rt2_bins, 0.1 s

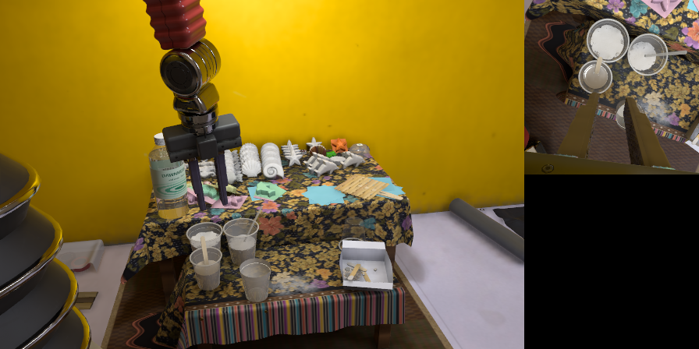R 567 -64 391, 15 10 -98, 84 -54 7, 32. Camera 38 -631 803, 70 58 -43, 62 -78 -4

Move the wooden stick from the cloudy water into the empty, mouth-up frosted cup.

0 129 134 120 136 130 125 191
